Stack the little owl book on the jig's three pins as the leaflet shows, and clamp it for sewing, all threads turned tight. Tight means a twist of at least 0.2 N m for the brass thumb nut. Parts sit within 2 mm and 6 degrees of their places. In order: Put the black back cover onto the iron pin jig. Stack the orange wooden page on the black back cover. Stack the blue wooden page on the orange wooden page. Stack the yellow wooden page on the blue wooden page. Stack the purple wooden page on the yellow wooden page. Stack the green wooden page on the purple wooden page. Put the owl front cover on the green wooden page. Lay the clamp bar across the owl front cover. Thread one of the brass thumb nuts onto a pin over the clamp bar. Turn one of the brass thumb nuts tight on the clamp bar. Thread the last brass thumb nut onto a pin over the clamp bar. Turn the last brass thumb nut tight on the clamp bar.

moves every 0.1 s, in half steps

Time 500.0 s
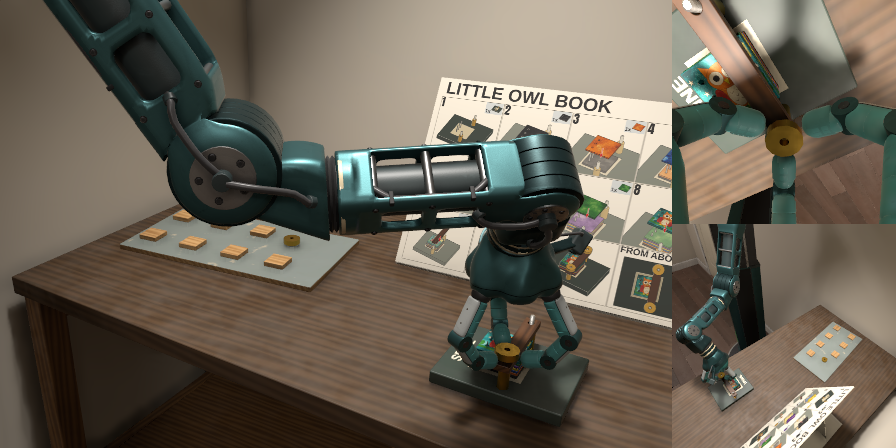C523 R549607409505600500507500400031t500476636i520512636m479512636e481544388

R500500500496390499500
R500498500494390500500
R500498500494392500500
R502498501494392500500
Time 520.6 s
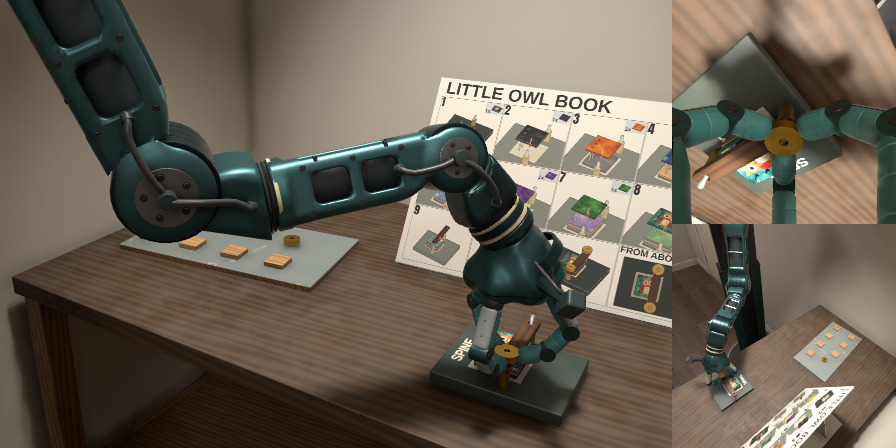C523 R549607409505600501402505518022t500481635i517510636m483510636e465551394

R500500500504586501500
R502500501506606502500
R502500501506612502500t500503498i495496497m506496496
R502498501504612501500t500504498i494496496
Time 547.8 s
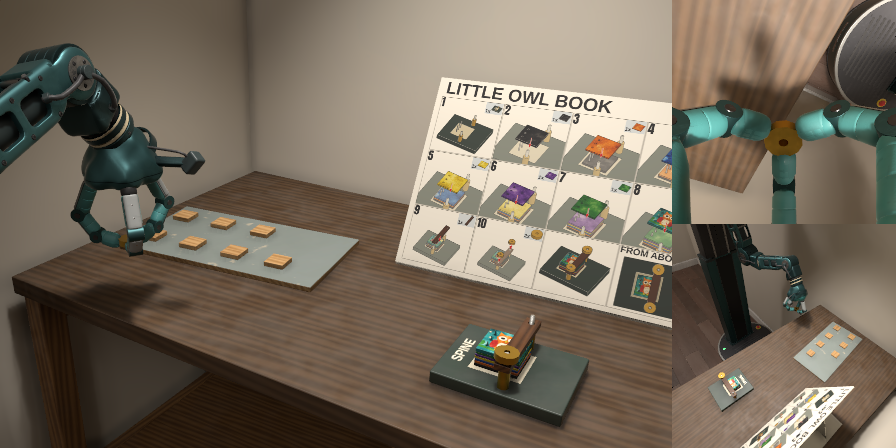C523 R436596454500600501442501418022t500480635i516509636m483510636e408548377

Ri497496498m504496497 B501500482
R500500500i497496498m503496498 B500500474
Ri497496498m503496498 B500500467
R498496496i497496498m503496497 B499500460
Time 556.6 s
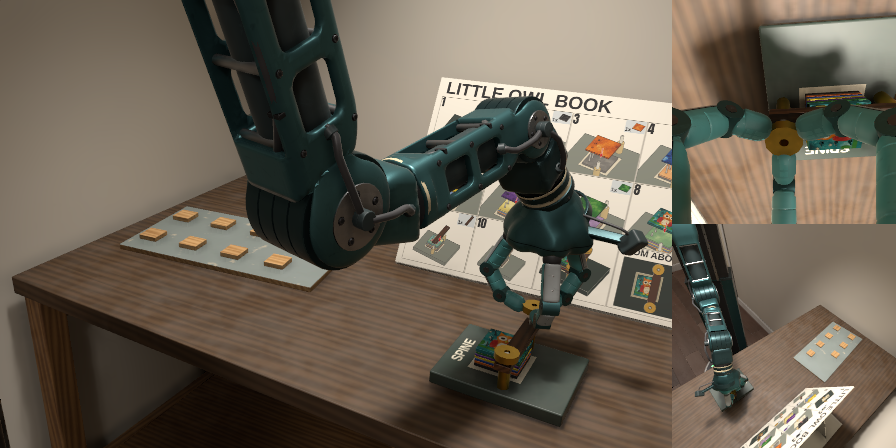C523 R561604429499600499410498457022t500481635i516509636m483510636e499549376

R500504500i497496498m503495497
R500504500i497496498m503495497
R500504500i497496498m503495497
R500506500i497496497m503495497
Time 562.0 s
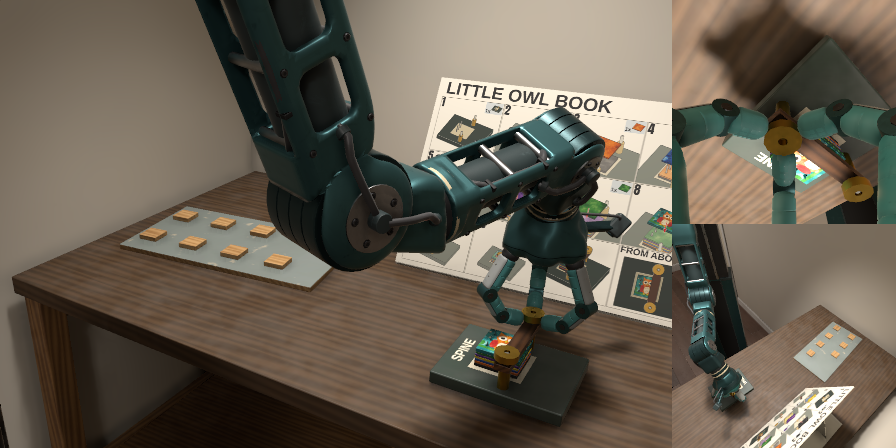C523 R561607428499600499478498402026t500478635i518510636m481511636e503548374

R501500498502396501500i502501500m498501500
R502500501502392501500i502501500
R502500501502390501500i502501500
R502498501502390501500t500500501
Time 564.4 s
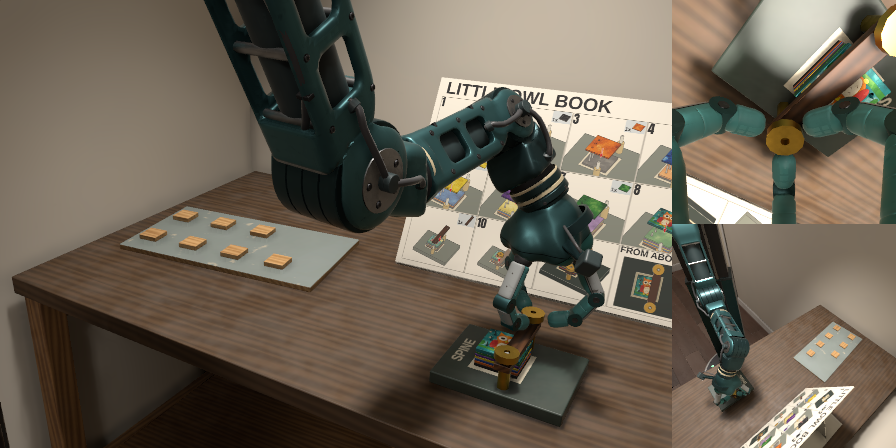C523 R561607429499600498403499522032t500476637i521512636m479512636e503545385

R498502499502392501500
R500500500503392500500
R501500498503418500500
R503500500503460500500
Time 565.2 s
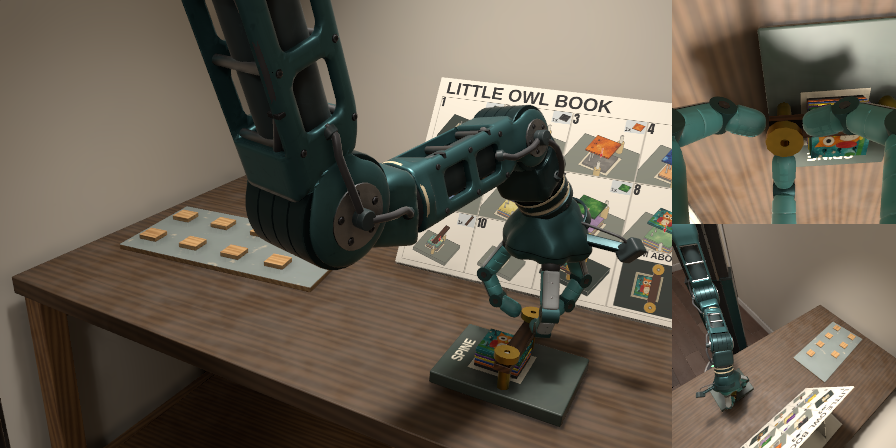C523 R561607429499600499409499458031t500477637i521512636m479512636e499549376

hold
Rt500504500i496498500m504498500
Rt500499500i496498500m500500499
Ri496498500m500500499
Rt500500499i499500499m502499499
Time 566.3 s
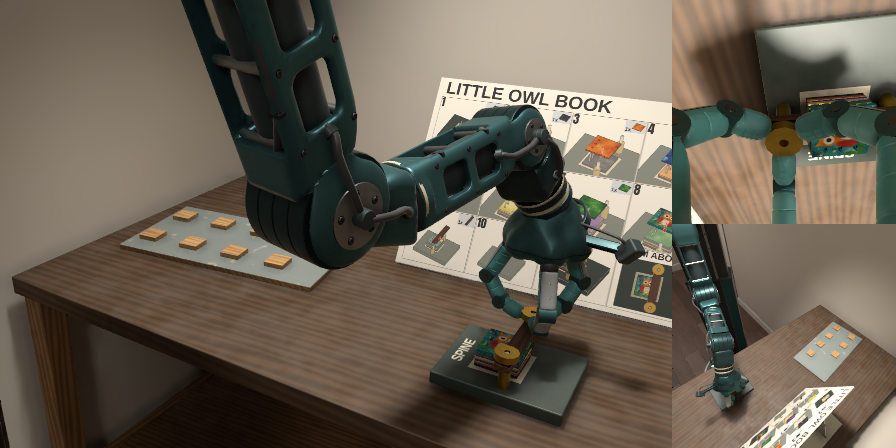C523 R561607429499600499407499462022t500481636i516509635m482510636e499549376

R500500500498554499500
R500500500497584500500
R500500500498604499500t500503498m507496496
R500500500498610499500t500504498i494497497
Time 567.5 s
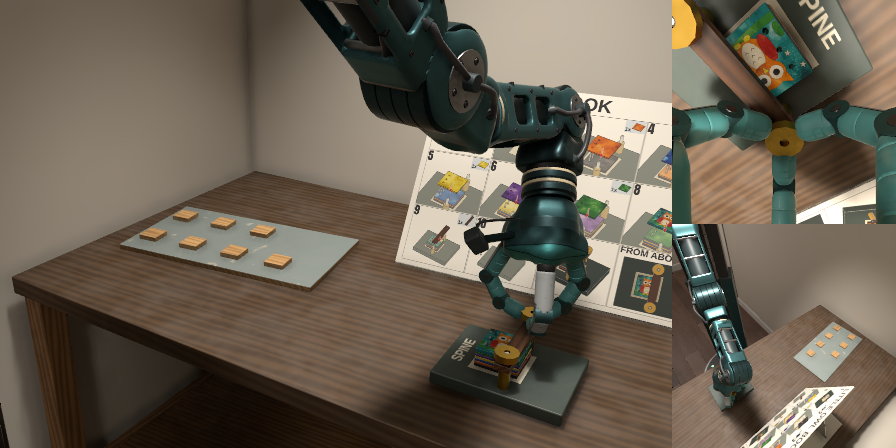C523 R561607429499600499524502597021t500481636i516509635m483510635e521529401

R503498500500612500500
R503498500500612500500
R504498498500612500500
R504498498500612500500
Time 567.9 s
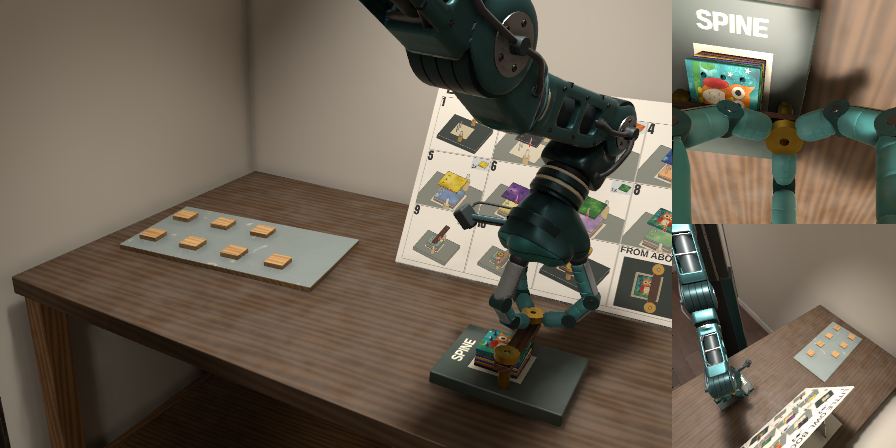C523 R561607429499600498580502559021t500481636i516509635m483510635e530521401

R504498498501614498500
R504498498503614500500t500505497i493496496m507497496
R504498498503612500500
R503498497501612498500
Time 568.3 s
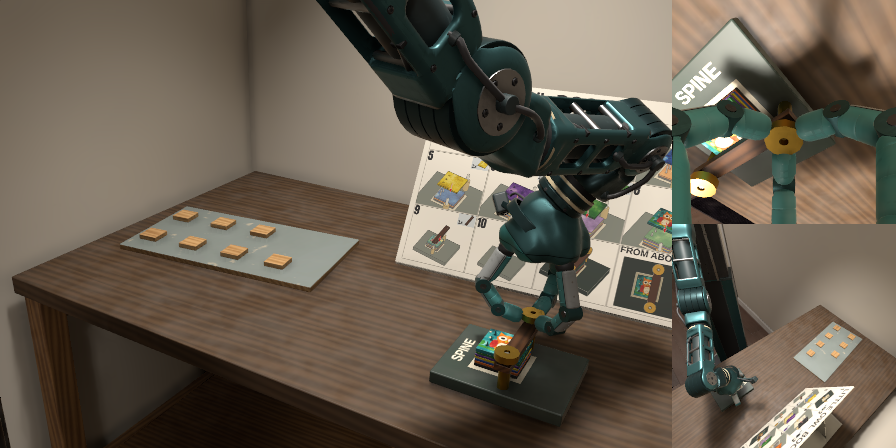C523 R561607429498600497597501474021t500481636i516509636m484509636e527530391

R503498497503614497500
R501498498503614497500
R501498498503614497500
R503498497501614498500
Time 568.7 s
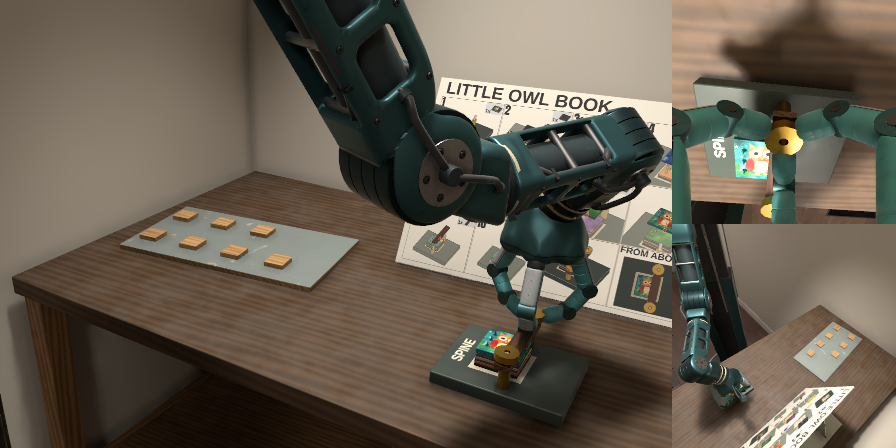C523 R561607429498600498549499413021t500481636i516509636m484510636e516541381

R501498498501614498500
R501498498501614496500
R500498497501612496500
R500498497501612496500
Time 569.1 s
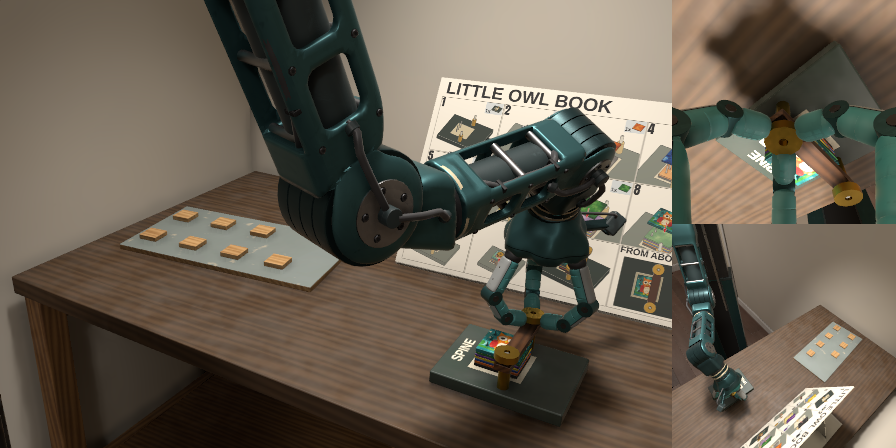C523 R561607429498600498471497404021t500481636i515509635m483510636e505547375

R501498498501586496500
R500498500501542496500
hold
R501498498501500498500
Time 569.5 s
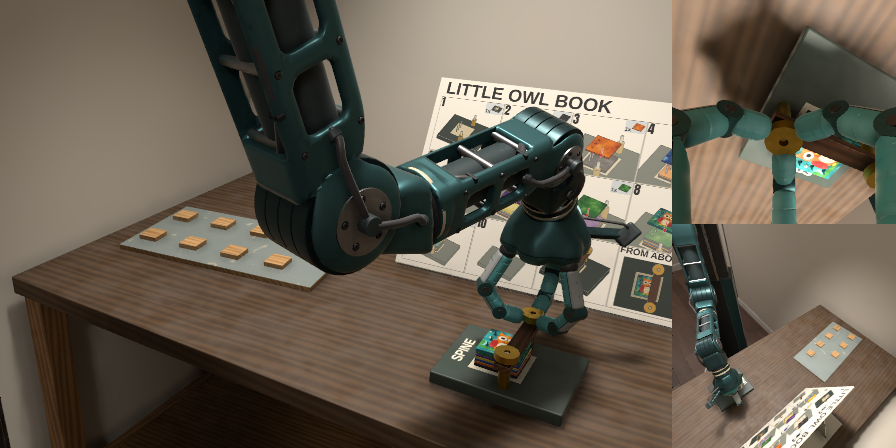C523 R561607429499600498445498416021t500481636i515509636m483510636e500549374

hold
Ri495496497m507497496
R500498500501498498500t500502499i497498499m504499498
R500500500500494500500t500499500i499500500m501500500
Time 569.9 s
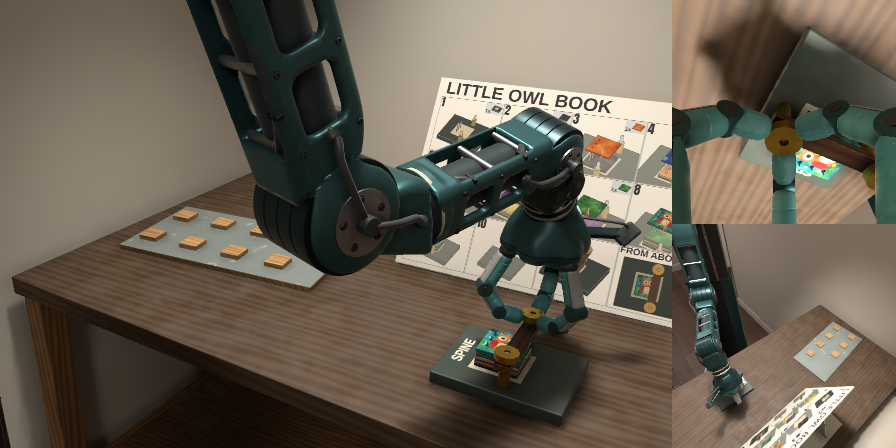C523 R561607429499600499446499416022t500481636i516509636m483510636e500549374

R501500498500480500500i501500500m499500500
R501500498502462501500t500498500i501501500m499501500
R500500500502436501500t500498499i502501499m498501499
R500500500502410501500t500497499i503502499m498501499
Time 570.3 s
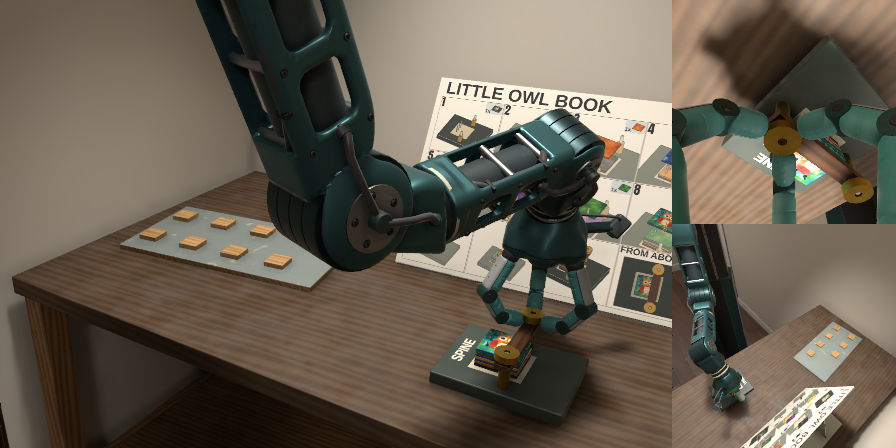C523 R561607428499600499478498402026t500478636i518510636m481511636e503548374

R500500500502396501500t500498500
R503500500502392501500
R503500500502390501500i502501501
R502498501503390503500m499500501
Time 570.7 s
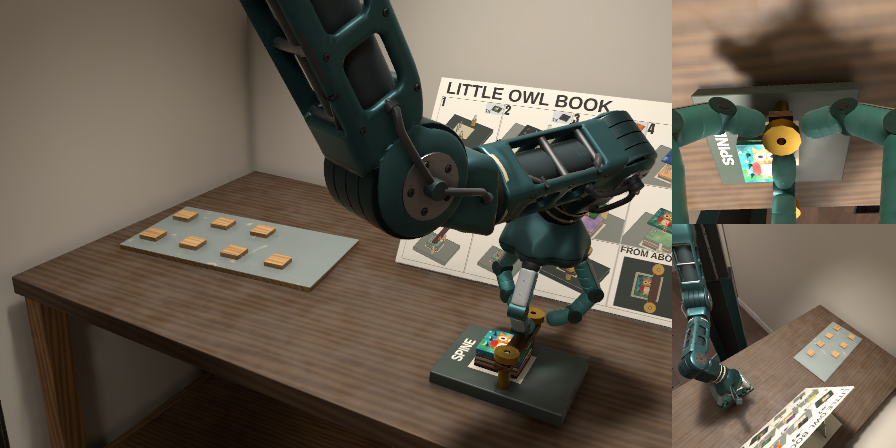C523 R561607428499600498544499410030t500476636i520511635m480512636e513543379

R502498501503390503500
R502498501502390501500
R500500500499392502500
R500500500500392503500
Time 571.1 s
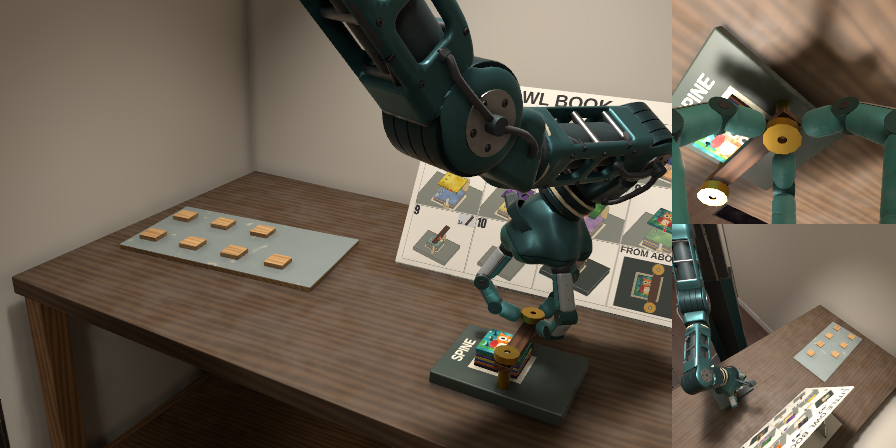C523 R561607428499600499597501477031t500476636i521512636m479512637e525533388

R500498503500392503500
R500498503502392501500
R499498502502390501500
R497500500502390501500
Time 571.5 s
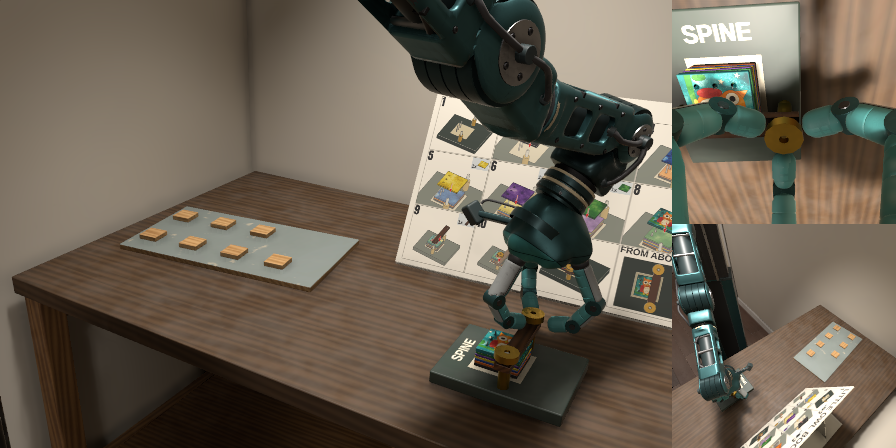C523 R561607428498600499585502553031t500476636i521512636m479512637e531522399

R499500502500390500500
R499500502500390500500
R499500502502390501500
R498500499502390501500
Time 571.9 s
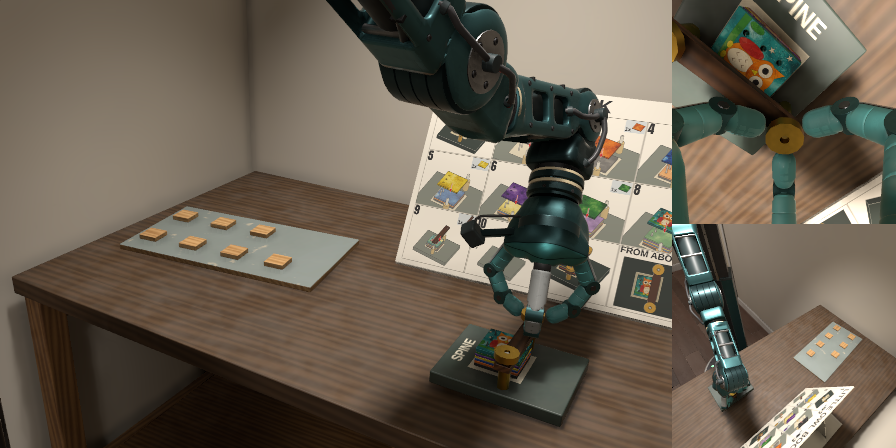C523 R561607429498600499532502595031t500476636i521512636m479512637e525525402

R498500499501392498500
R499500502501392498500
R499502502503390500500
R498502499502390501500
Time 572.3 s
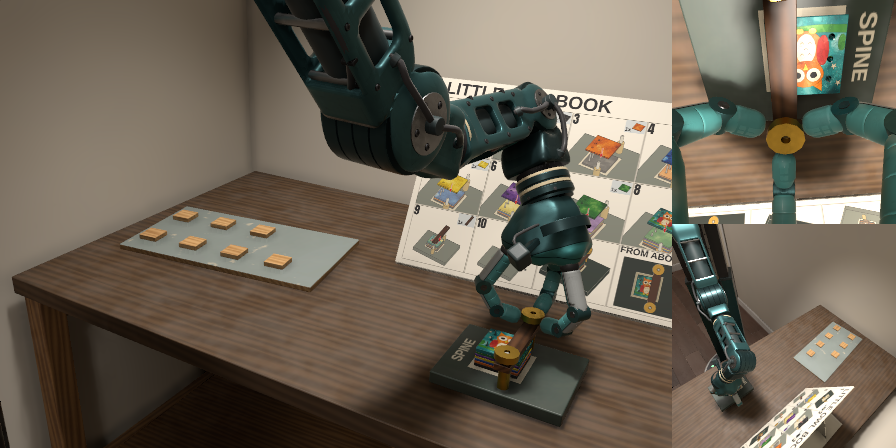C523 R561607429498600499447500585031t500476636i521512636m479512637e513536396

R498500499500390500500
R498500499501390498500
R498500499503390500500
R498500499503392503500
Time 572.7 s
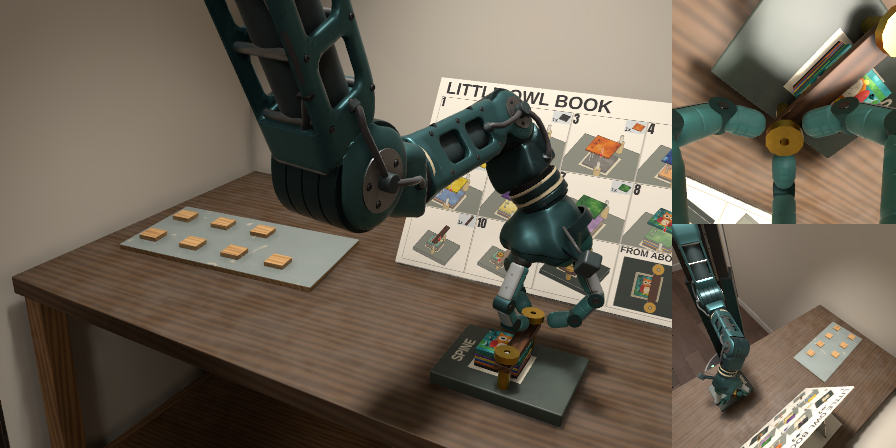C523 R561607429499600498402499522031t500476636i521512636m479512637e503545385

R501500498503392503500
R501502498503392500500
R501500498504418498500
R500500500503460500500
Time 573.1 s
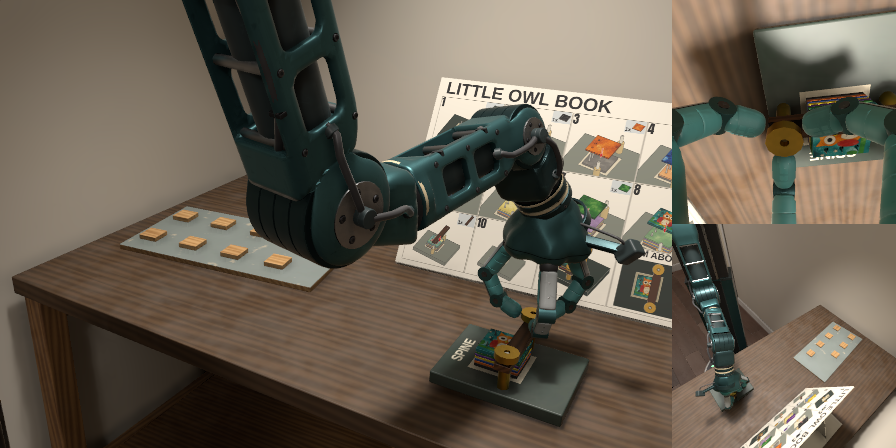C523 R561607429499600499409499459031t500476636i521512636m479512637e499549376

hold
R500500500500500500500
R500500500
Rm501500500
Rt500505501i496498501m505497500
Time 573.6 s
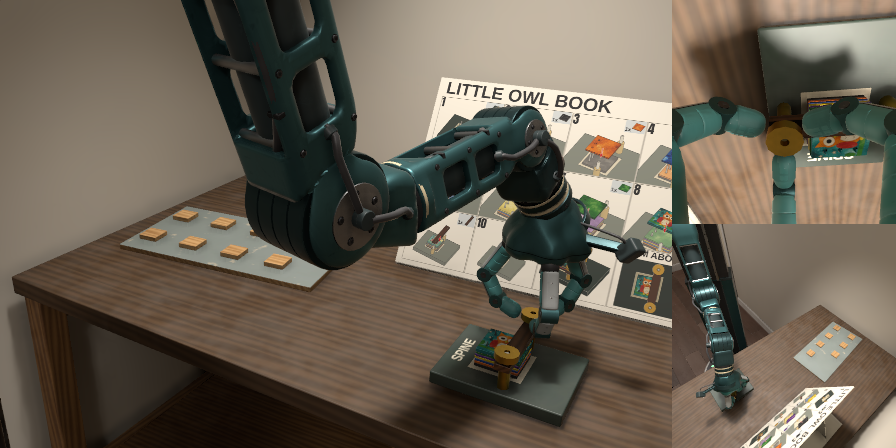C523 R561607429499600499409499458031t500476636i521512636m479512637e498549376

hold
Rt500504500i496497500m505497500
Rt500504499i495497499m500500499
Rt500499499i499499499m502499499
Rt500501498i496498497m505497497
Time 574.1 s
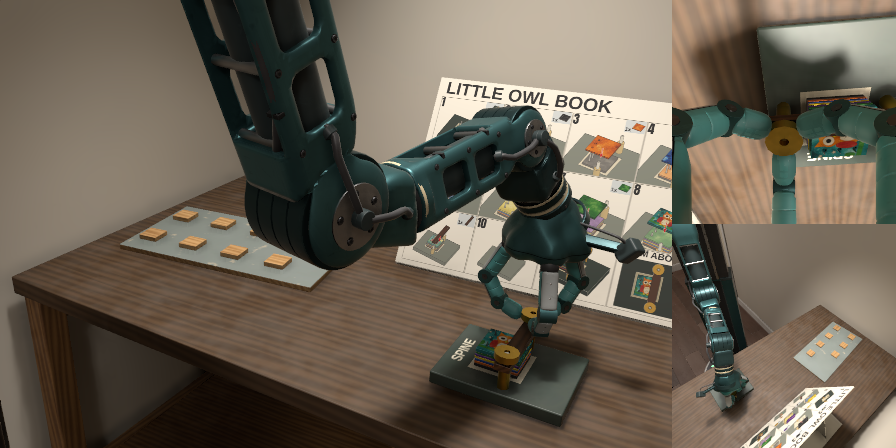C523 R561607429499600499409499458023t500480636i517510637m482510637e498549376

Rt500503498i494497496m508496496
hold
Rt500504498i494497496m507496496
Rt500503498i495497497m506496496
R501500498500510500500
R501500498500524500500
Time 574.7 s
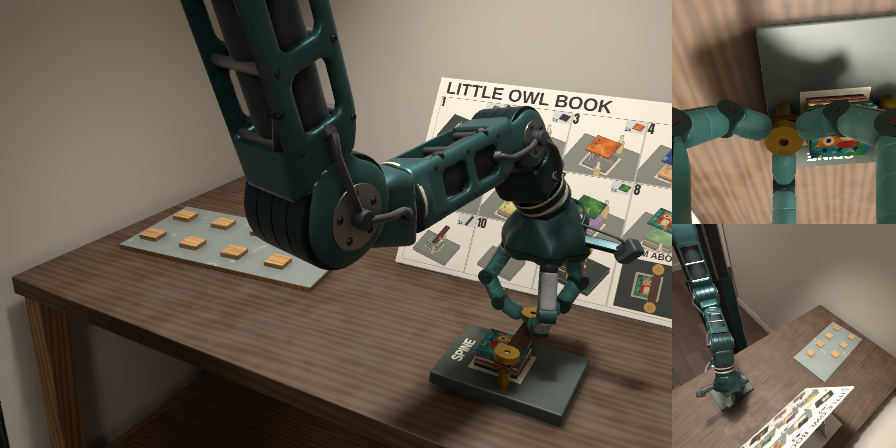C523 R561607429499600499408499460022t500481636i516509636m483510637e498549376

R501500498500554500500i494497496m507496496
R501500498497584500500m506496496
R500500500497604500500i495497497
R500500500498610499500m507496496
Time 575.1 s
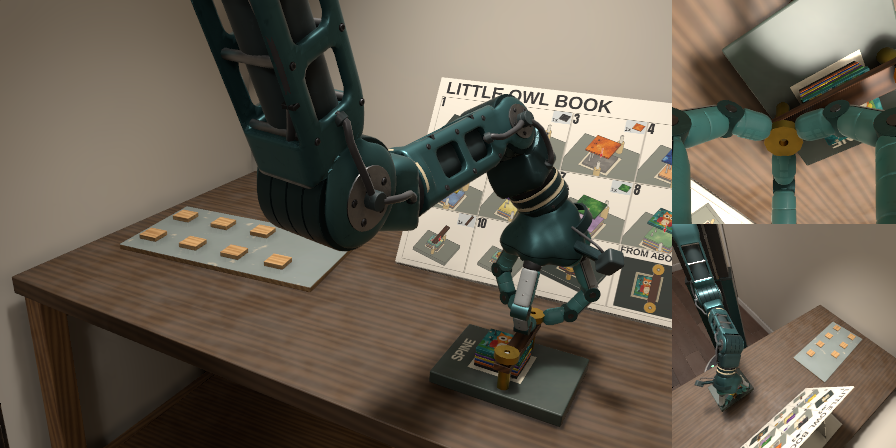C523 R561607429498600499400498502021t500481636i516509636m483510636e501547382

R503500500498612499500t500504498i494496496m507495495
R503498500498612499500i493496496m508495495
R501498498497612500500m508495495
R503500500497612500500m508495495
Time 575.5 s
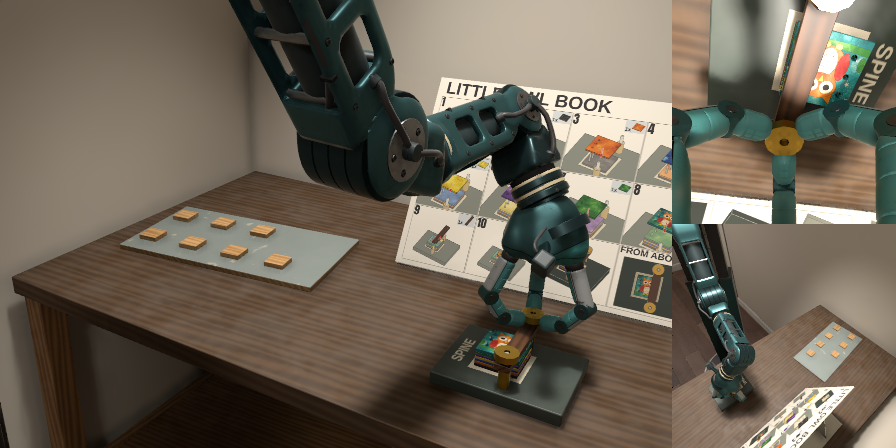C523 R561607429499600499439500580021t500481636i516509636m483510636e509540393

R503500500497612500500i493496495m508495495
R501498498497612500500
R501498498500612500500m507495496
R503498500500612500500
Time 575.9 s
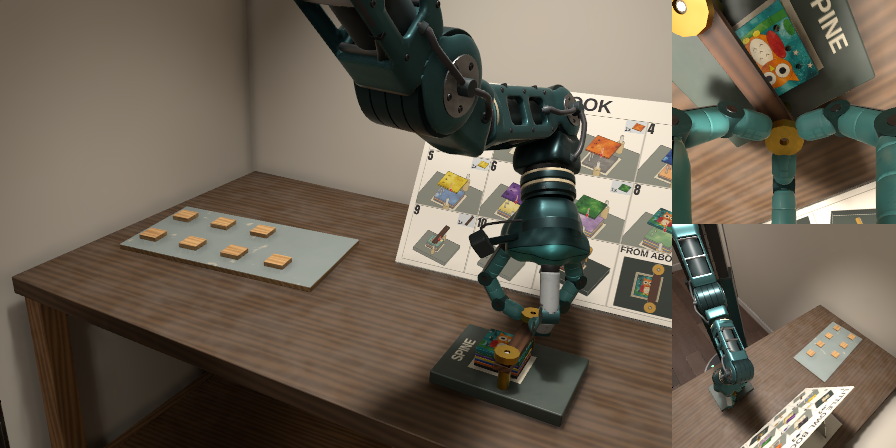C523 R561607429499600499515502599021t500481636i516509636m483510636e521528401

R501498498500612500500
R501498498500612500500
R501498498502612501500
R501498498502612501500
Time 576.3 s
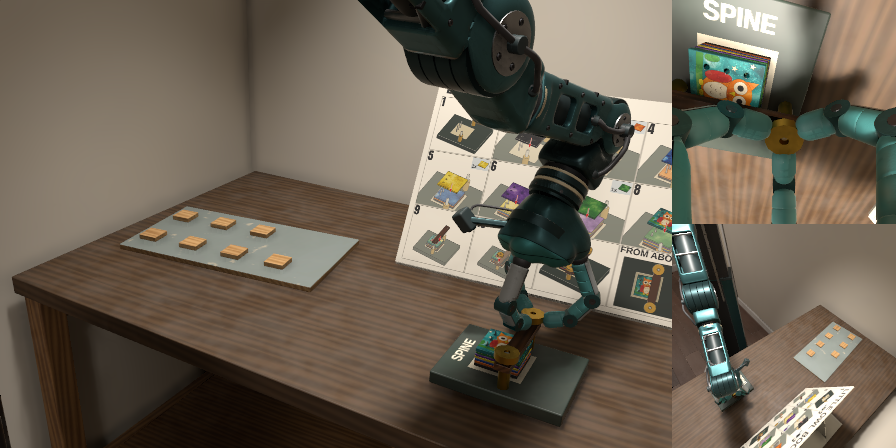C523 R561607429499600498581502559021t500481636i516509636m484509636e531521401

R501498498503612500500
R503498500501614498500
R501498498501614498500
R501500498501612498500
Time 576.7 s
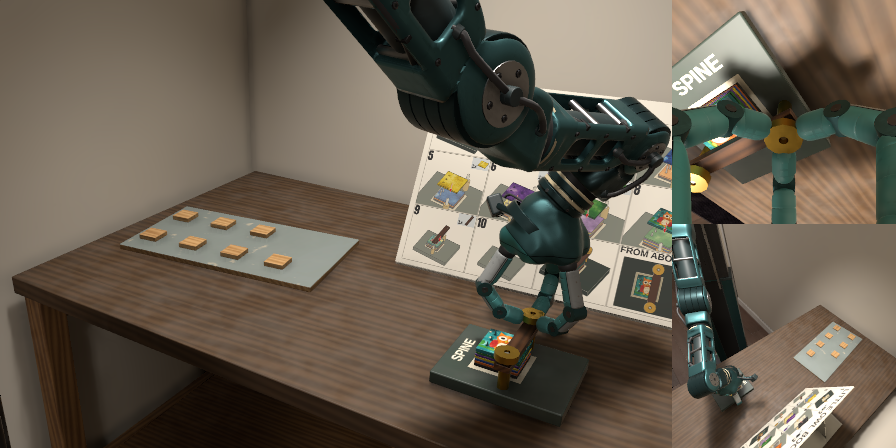C523 R561607428499600497599501483021t500481636i516509636m484509636e527530391

R501500498503612497500
R502498501503612497500
R502498501503614497500
R502498501503614497500
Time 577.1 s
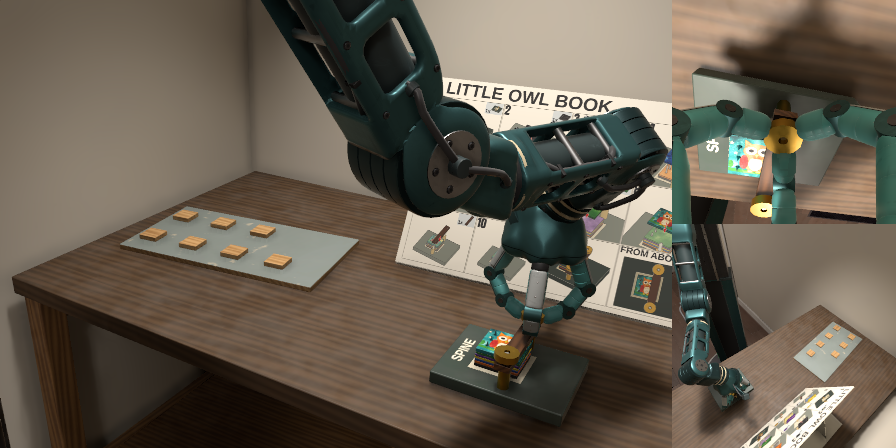C523 R561607428498600497557498418021t500480636i516509636m484509636e517541381

R502498501503614497500t500505497i494495496m506495495
R502498501501612496500i494495496m506495495
R503498500501612496500i494495496m506495495
R503498500501612496500i494495496m506495495
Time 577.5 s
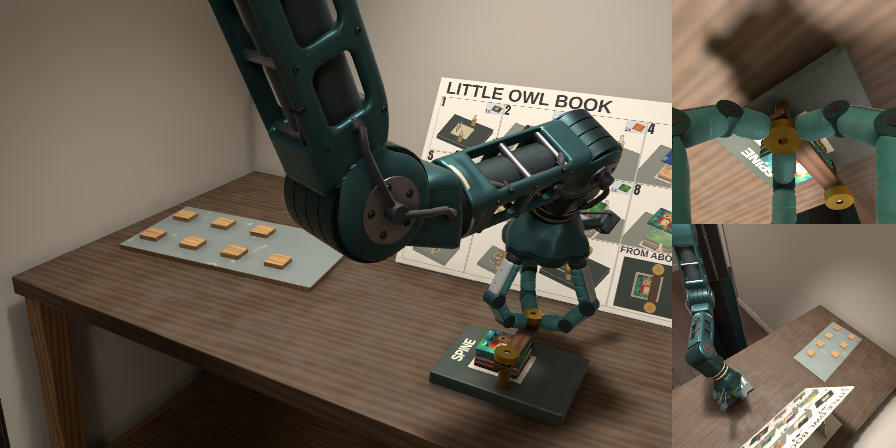C523 R561607428497600497481497402021t500480636i516509636m484509636e505547375

R503498500501584496500i494495496m506494495
R503496500501542496500i495495496m506494495
R503496500503512497500i495495496m506494495
Ri495495496m506494495
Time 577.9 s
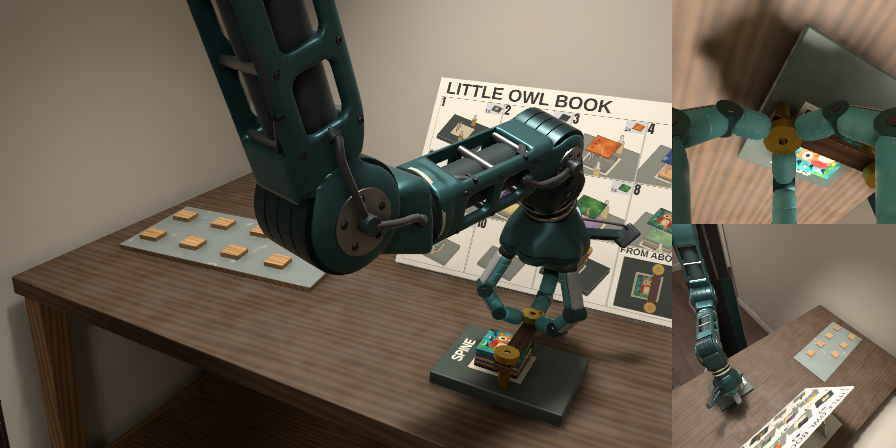C523 R561607429498600499446498416021t500481636i516509636m484509636e500549374

Ri495495497m506494496
R503498500501498498500t500502499i497498499m503497498
R503498500501494498500t500499500i500500499m501500500
R503500500500480500500i501500500m499500500
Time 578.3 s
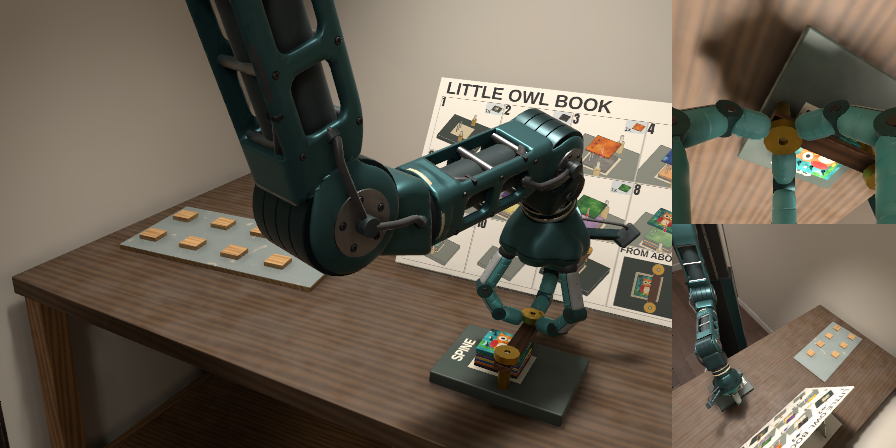C523 R561607429499600499446498416022t500480636i516509636m483510637e500549373

R503500500500460500500t500498500i501501500m499501500
R503500500502434501500t500498500i502501500m498501500
R500500500502410501500t500497500i503502500m497501500
R500500500502396501500m498501499
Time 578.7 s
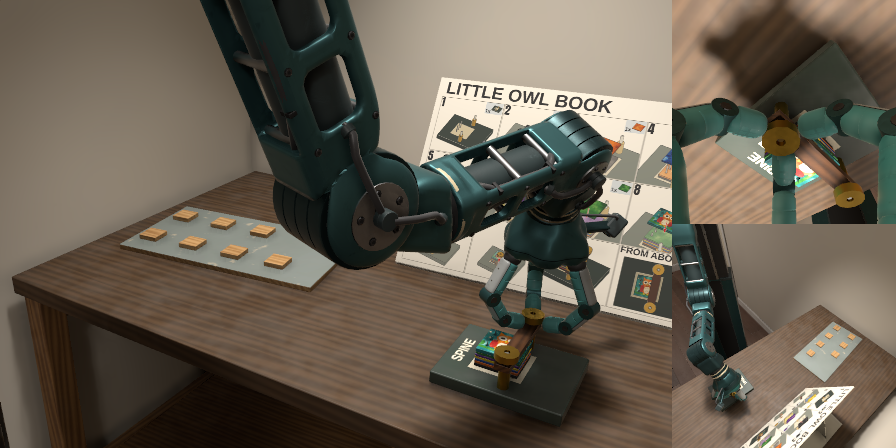C523 R561607428499600498487498401027t500477636i518511636m481511637e505547375

R502500501502392501500m498501500
R502498501503392503500i501501500m499501500
R502498501503392503500
R502500501503390503500i501501500
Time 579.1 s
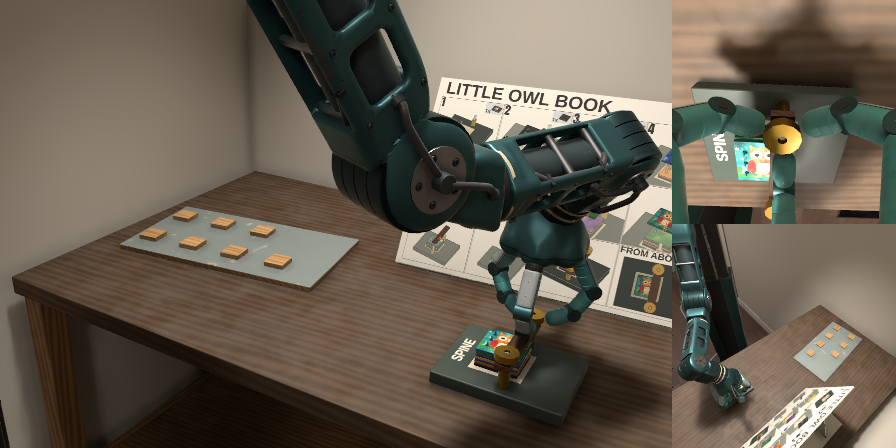C523 R561607428499600499553499415031t500476636i520512636m479512637e517541380

R502500501502390501500
R502498501502390501500
R500498500500390503500
R499498502500390503500
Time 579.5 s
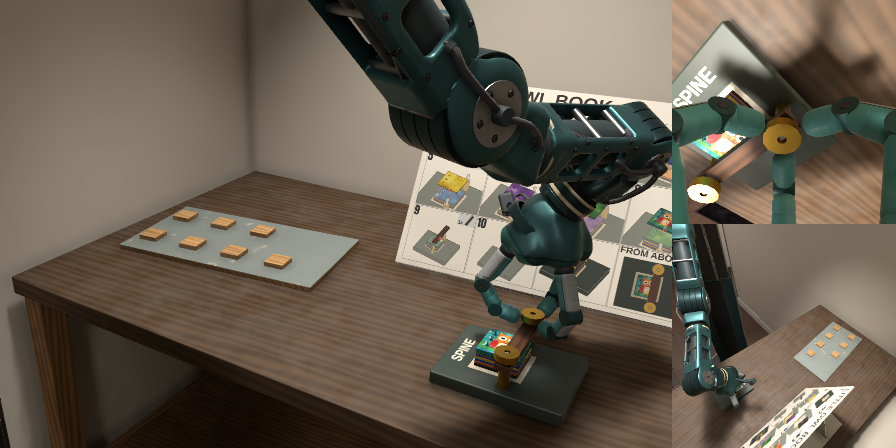C523 R561607428499600499599501487032t500476636i521512636m479512637e528530390

R499500502500392500500
R499500502500392500500
R499498502502390501500
R499498502502390501500
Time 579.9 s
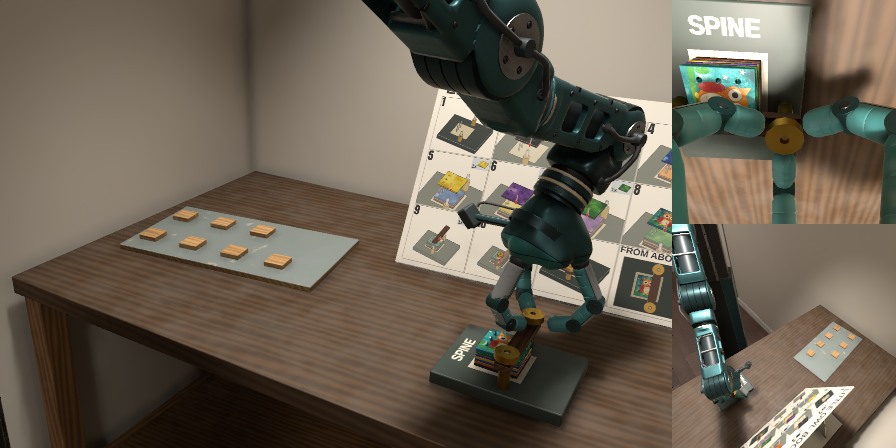C523 R561607429499600499579501561032t500476636i521512636m479512637e531521401

R499500502500390500500
R499500502500392500500
R500500500500392500500
R498502499502392501500
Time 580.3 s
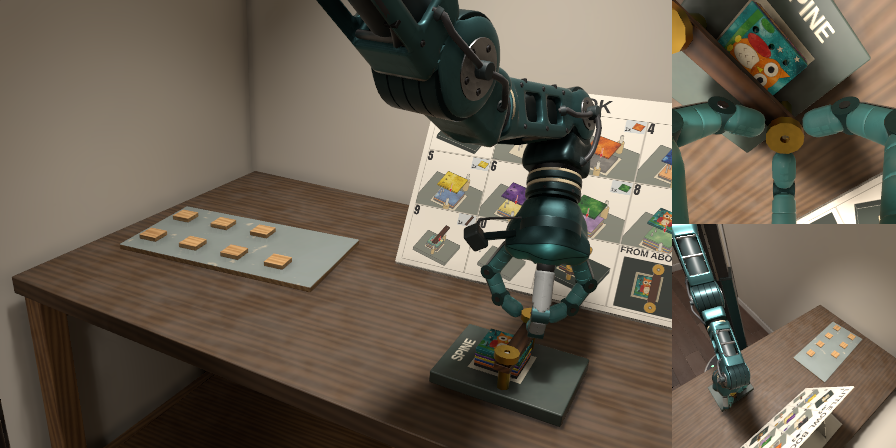C523 R561607429498600499514501599032t500476636i521512636m479512637e522528402

R497502500502390501500
R497500500503390500500
R498500499501390498500
R498500499501392498500
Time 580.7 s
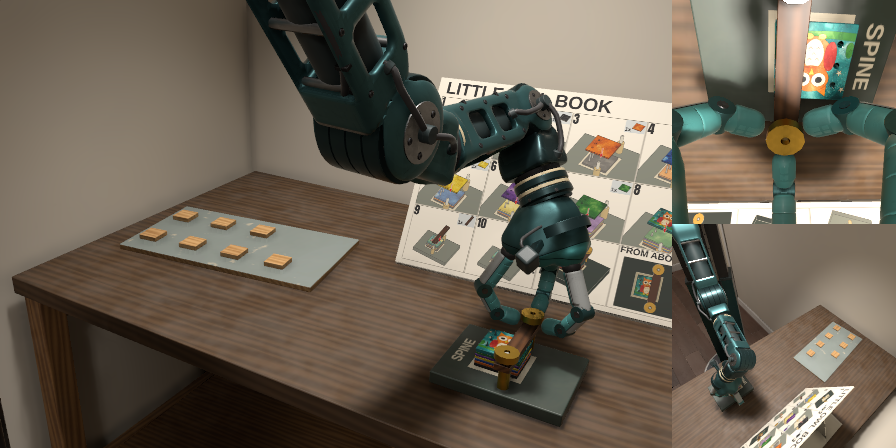C523 R561607429498600499439500579032t500476636i521512636m479512637e510539393

R500500500502392501500
R498502499502390501500
R500500497503392500500
R500500497503392500500
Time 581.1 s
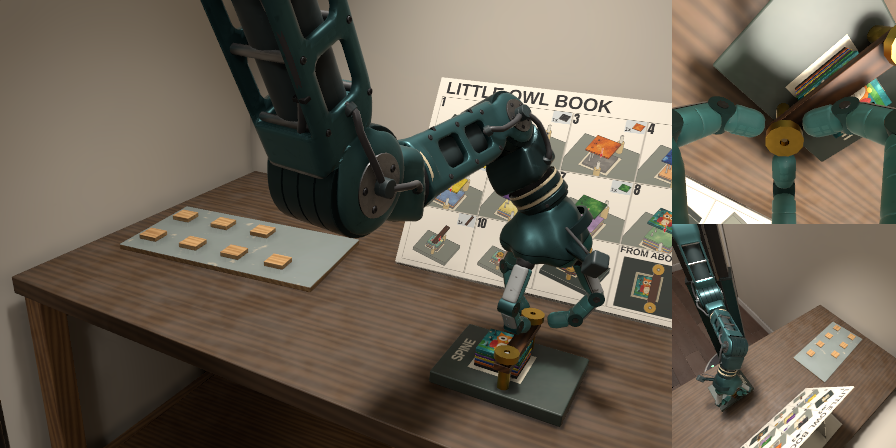C523 R561607429498600498401499513032t500476636i521512636m479512637e501546382

R500500500504392501500
R500500500503418500500
R503500500501460498500
hold
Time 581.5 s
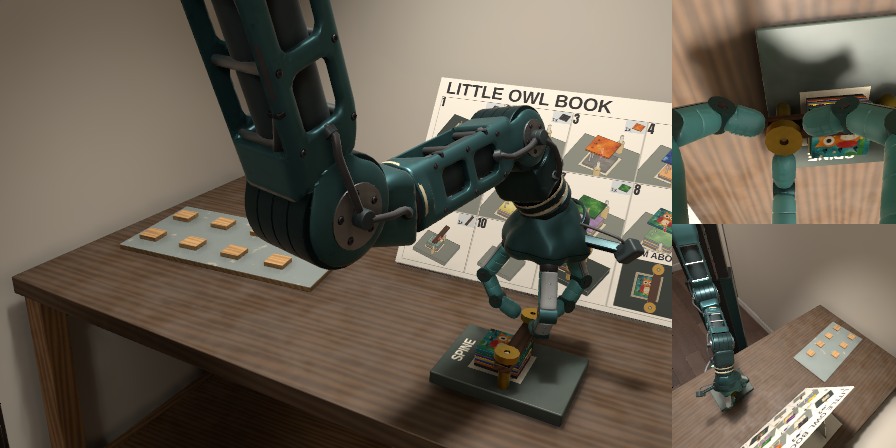C523 R561607429500600499409499458032t500476636i521512636m479512637e498549376

hold
hold
hold
R498500499
R497500497
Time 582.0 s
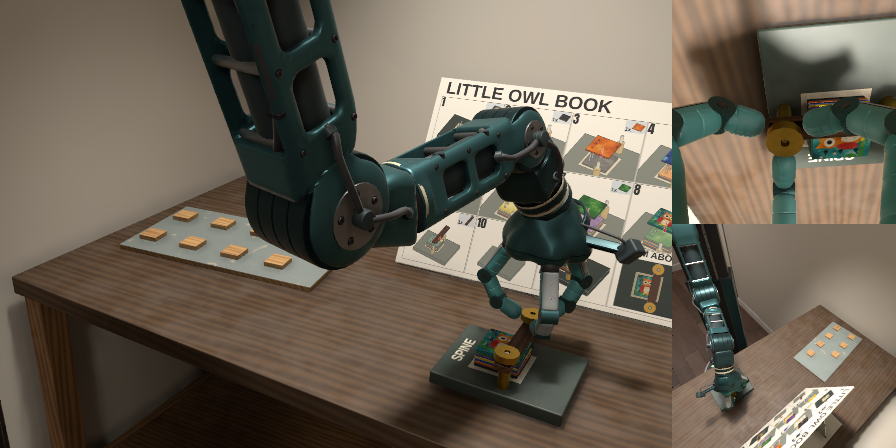C523 R561607429499600499409499458032t500476636i521512636m479512637e498549376

hold
hold
Rm501500500
Rt500505500i496498500m505497500
hold
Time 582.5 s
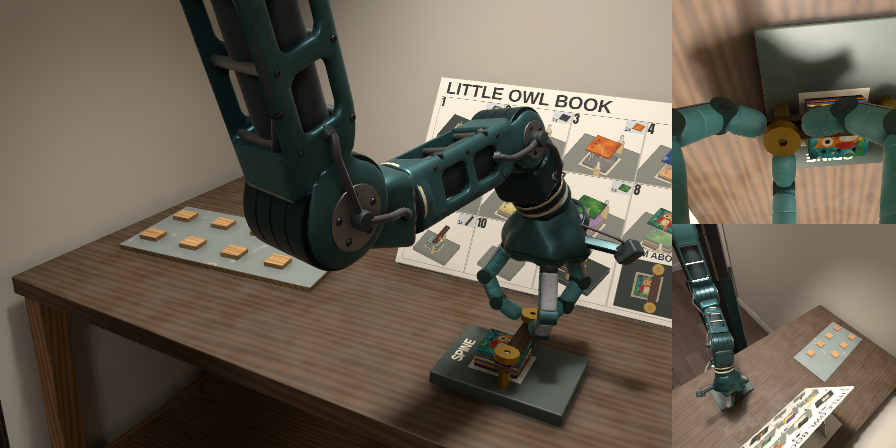C523 R561607428499600499409499458030t500477636i520512636m480511637e498549375

Ri496498500m505497499
Rt500500501i496498500m500500499
Rt500498500i496498500
Rt500500499i499500500m502499499
Rt500503498i497498497m506497497
Ri496498497
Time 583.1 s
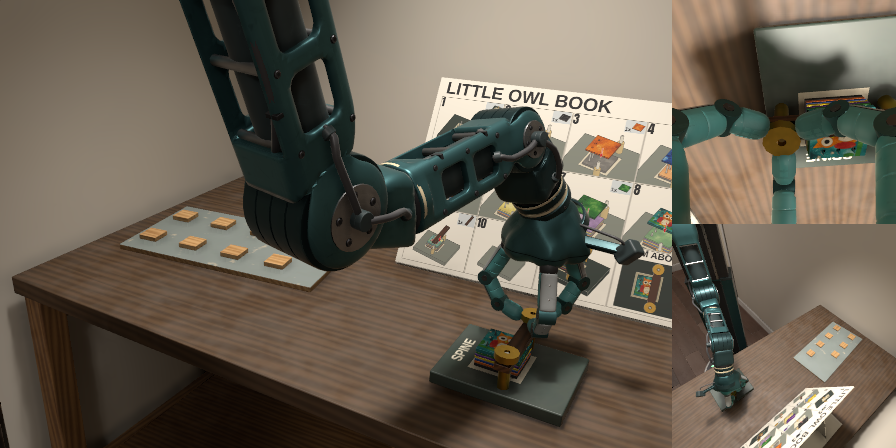C523 R561607428499600499409499458023t500479636i516509637m482510637e498549375

Ri497498497
Ri496498498m505497497
R502500501500508500500t500503498i496497497m506496496
R502500501500524500500
R500500500500554500500
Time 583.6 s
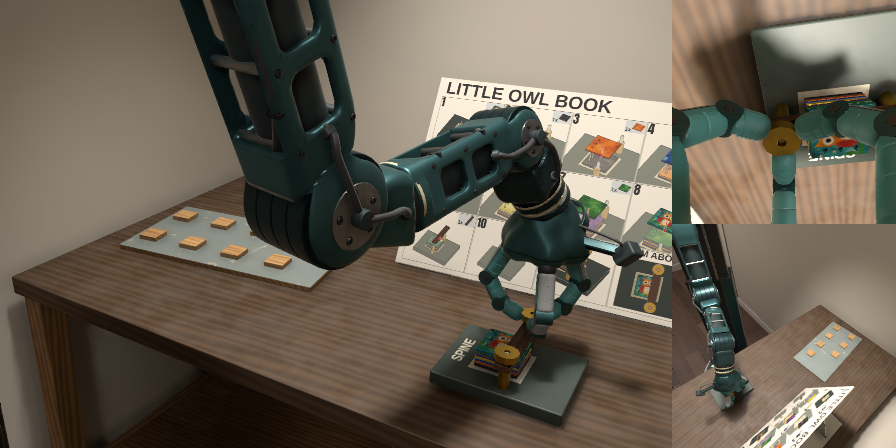C523 R561607428499600499406499465021t500480635i516509636m483510636e498549376

R500500500499584502500
R502500501497604500500t500503498i495497497m507496496
R502500501497610497500t500504498m508496496
R503500500497612497500i494496496m508495495
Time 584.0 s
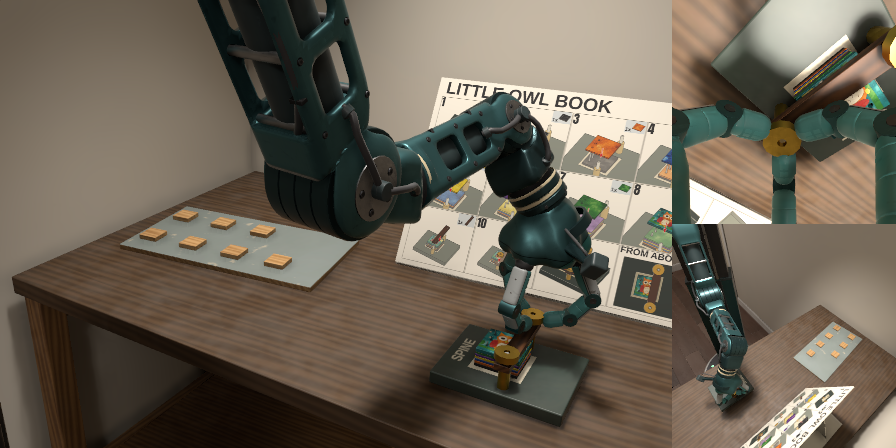C523 R560607429499600499405499532021t500480635i515509636m484509636e502545384

R503500500498612499500
R503500500497612500500t500504498
R504500498497612500500
R503498497499612502500
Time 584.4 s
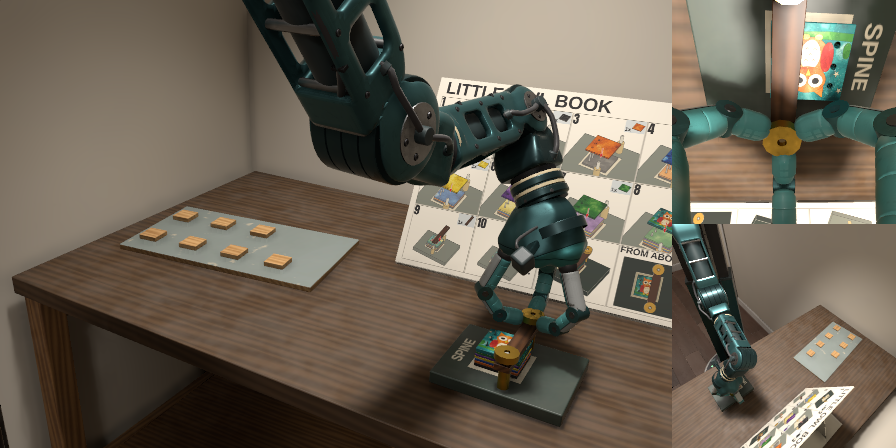C523 R561607429499600499456501590021t500480635i515509635m484509636e512537396

R503498497499612502500
R503500497499612502500
R503498497499612502500
R501498496499612502500
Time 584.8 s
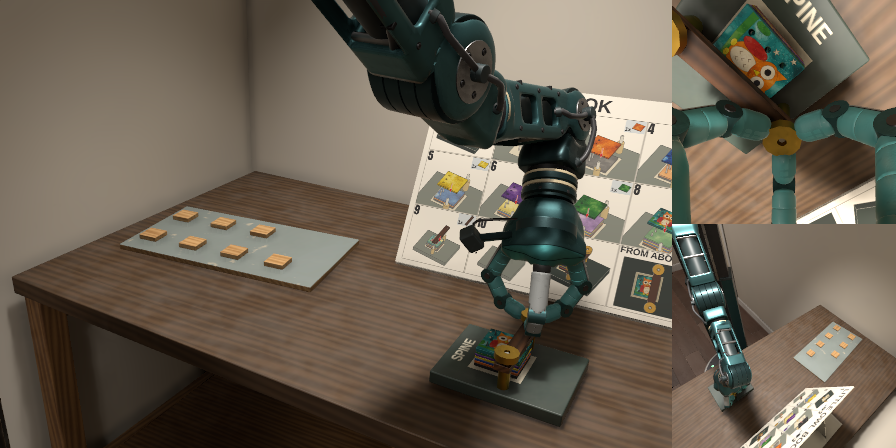C523 R561607429500600499533501594021t500480635i515509635m484509636e524525402

R501498496499614502500
R501498496500614500500
R500498494500614500500
R500498494502612501500
